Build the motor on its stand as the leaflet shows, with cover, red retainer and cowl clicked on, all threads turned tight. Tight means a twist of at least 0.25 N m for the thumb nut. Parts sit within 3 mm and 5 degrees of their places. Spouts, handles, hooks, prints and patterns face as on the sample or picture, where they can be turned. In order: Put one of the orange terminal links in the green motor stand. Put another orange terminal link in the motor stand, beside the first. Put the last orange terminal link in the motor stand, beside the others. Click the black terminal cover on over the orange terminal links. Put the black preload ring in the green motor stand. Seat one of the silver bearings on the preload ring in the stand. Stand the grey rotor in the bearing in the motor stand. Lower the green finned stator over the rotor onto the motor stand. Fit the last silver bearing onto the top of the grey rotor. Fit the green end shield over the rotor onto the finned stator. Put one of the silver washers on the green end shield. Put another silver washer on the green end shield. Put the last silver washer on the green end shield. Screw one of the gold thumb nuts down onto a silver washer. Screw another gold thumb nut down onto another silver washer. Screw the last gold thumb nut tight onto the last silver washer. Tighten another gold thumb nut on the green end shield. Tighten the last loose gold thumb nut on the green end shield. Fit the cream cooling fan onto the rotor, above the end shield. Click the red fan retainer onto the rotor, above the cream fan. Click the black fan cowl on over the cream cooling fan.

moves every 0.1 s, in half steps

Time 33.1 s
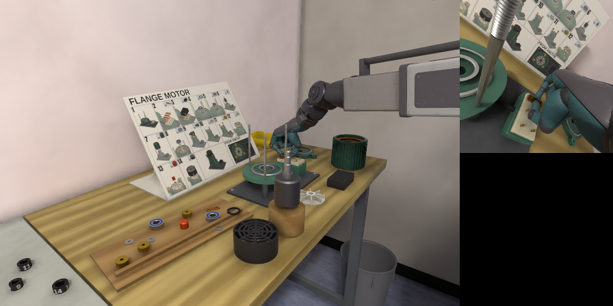C519 R538582466499600501429498571000t518537604i520557603m507532573r492529566l483530558e572528426

Rt500498500i500502501r500500499
R500500500t500496500i499504501m500501505r500500503l500500502
Rt500498500m500502509l500501505
Rm500503509r499503506l500500505
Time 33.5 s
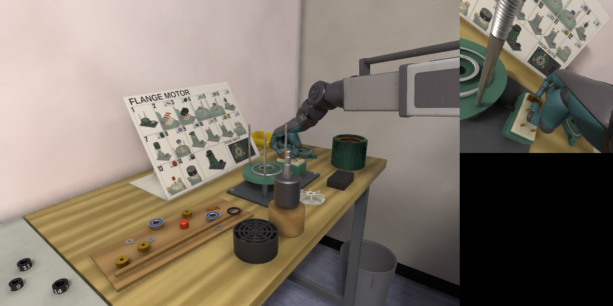C519 R538582466499600501429498571000t518534604i519561604m507533578r492529569l483530561e572528426

Ri499501500m500503508r499502506l500501508
Rm500501503r499502505l500501506
Rm500501503r500501503l500501505
Rr500500502
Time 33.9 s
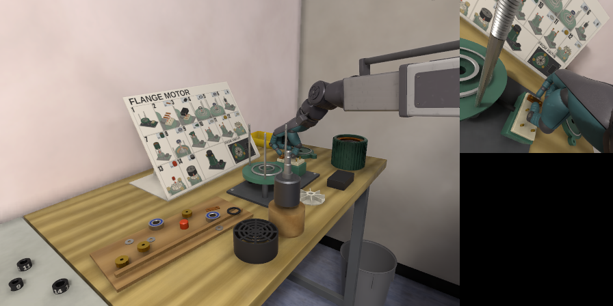C519 R538582466499600501429498571000t518534604i518562604m507536586r491531577l482531569e572528426

Rr500500502l500501502
Rl500501502
hold
R498502499
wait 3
R499498502
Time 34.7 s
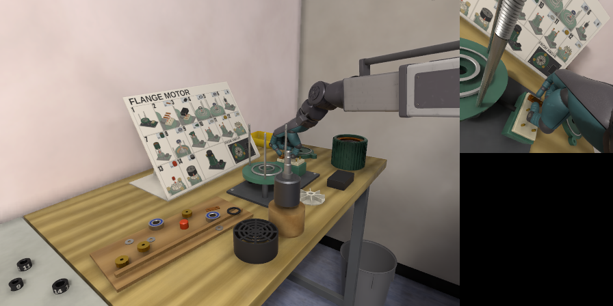C519 R538582466499600501429498571000t518534604i518562604m507536586r491531578l482532570e572529426

Rt500502500i500498500
R498498499t500505500i501495499
hold
Ri501495499
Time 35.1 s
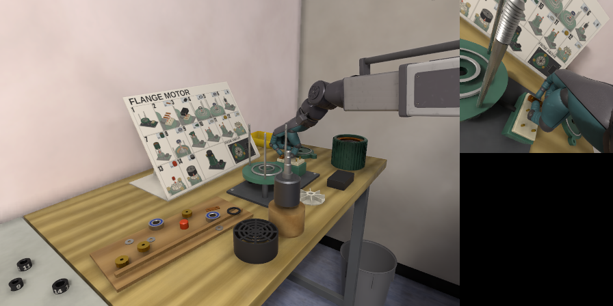C519 R538582466499600501429498571000t518537604i519558604m507536586r491531578l482532570e572528426

R499500502t500498500i501496499
Rt500499499i500498499r500500499
Rt500502497i500498498m500499496r500499496l501500497
Rt500505498i500497498m500498496l502499496
